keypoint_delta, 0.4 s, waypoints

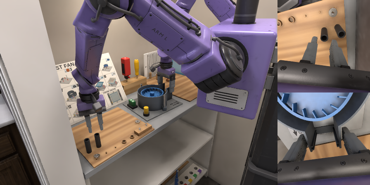R 134 449 969, 1 100 0, -61 0 80, 81. L -186 422 582, 0 100 -1, -95 0 -31, 31. Base. Camera 522, -2 44 90, 100 5 0

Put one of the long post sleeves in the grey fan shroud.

R504444518501501500499500499 L500527499498500507501500497 B500500500
